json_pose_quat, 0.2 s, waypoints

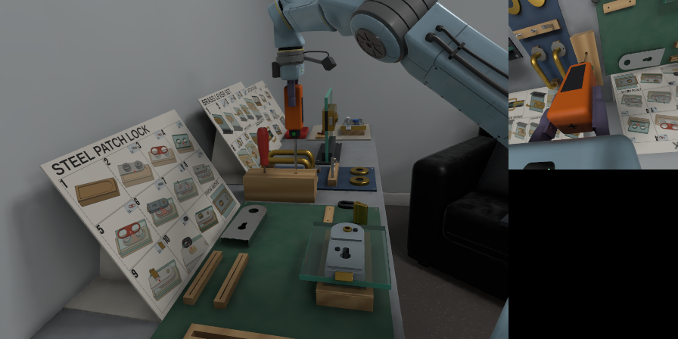R 673 -61 260, 0 1 -100, -50 87 0, 41. Base. Camera 122 612 403, 68 -65 -34, -71 -70 -8
{"arm": {"position": [0.673, -0.061, 0.260], "rotation": [0.002, -0.256, 0.967, 0.003], "gripper": 0.041}, "base": [0.000, 0.000, 0.000]}

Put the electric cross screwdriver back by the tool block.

{"arm": {"position": [0.673, -0.062, 0.259], "rotation": [-0.001, -0.255, 0.967, 0.001], "gripper": 0.032}}
